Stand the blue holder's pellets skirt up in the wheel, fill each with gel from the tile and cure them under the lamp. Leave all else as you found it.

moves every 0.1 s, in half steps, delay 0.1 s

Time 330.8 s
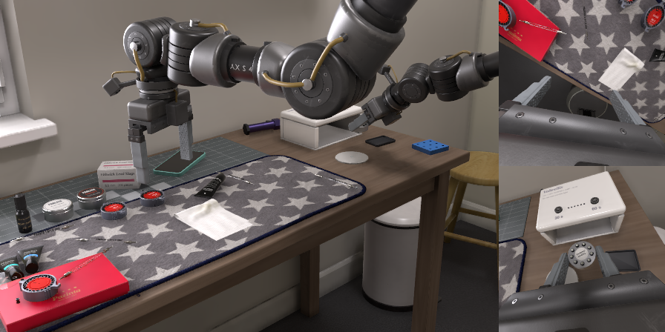C521 R570618618450564558576500565050e657554543 L464592483500600500550500586110e528542439

R482514531
R475520536500502500500
R472522538
R469522537
R469522537
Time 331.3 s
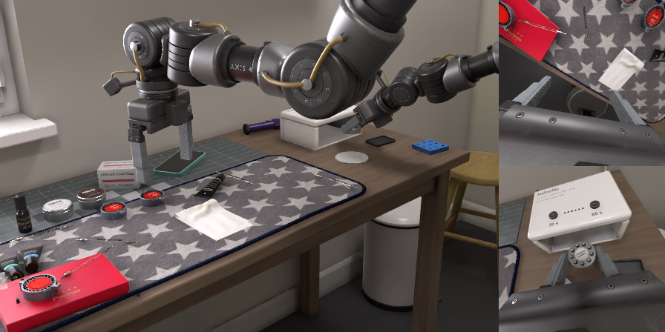C521 R566622625450564558577500564050e648554548 L464592483500600500550500586110e527542439

R469522537
R469522537
R469522537
R473520531
R478514524
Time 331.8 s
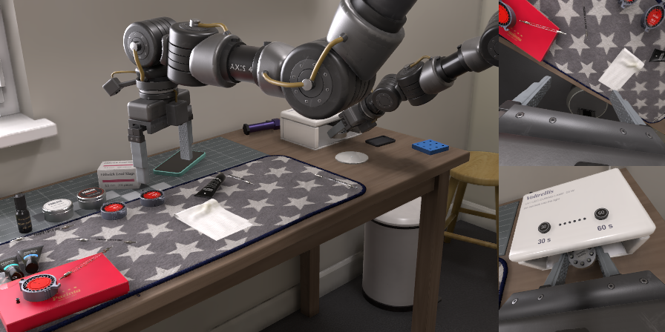C521 R558628634450564558576500564050e634552556 L464592483500600500550500586110e528542439

R488508512
R496504506
R500504500500502500518
R500500500
R500500500500500500500
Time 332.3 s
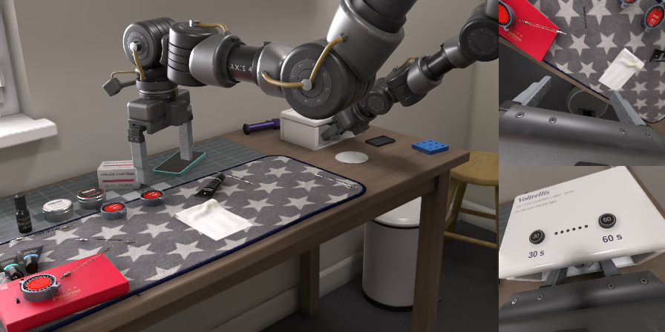C521 R555631638451564559577500564050e626550560 L464592483500600500550500586110e528542439

hold
hold
hold
hold
hold
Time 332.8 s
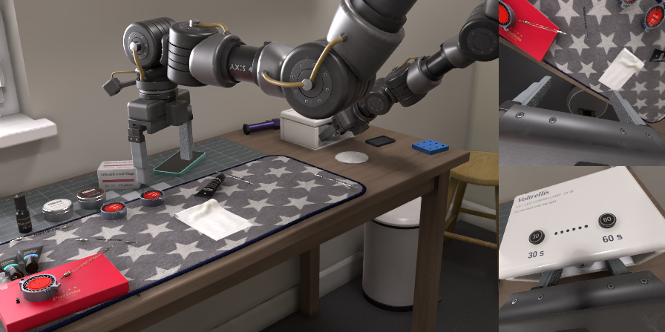C521 R555631638451564559577500564068e626550560 L464592483500600500550500586110e527542439

R508492489
R518484478
R531472463
R537460457500500500460
R542448453496500497460
